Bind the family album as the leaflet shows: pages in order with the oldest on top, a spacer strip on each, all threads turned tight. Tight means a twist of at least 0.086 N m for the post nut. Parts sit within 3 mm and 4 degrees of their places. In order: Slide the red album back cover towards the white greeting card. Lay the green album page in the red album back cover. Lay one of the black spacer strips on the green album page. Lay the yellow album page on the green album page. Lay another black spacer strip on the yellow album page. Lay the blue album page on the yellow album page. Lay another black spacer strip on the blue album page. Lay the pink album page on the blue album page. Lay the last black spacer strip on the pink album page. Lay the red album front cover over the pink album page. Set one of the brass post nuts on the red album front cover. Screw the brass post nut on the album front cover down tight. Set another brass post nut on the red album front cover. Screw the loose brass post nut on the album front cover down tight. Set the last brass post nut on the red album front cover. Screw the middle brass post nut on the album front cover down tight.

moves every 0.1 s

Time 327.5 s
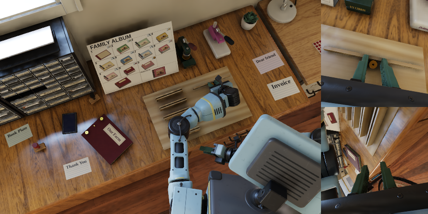C571 R548828308427562529558578477026e663789308 L570853403473571565593501537027e520806325

hold
hold
hold
hold
hold
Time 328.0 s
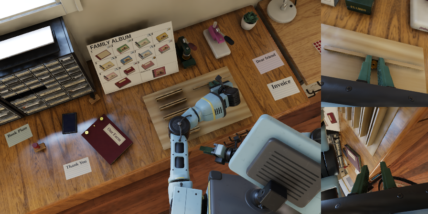C571 R548828308427562529558578477026e663789308 L570853403472571565592501538014e520806326

L501487498500501500500
L501474494500502500500
L496470490500507500500
L491476487499513500500
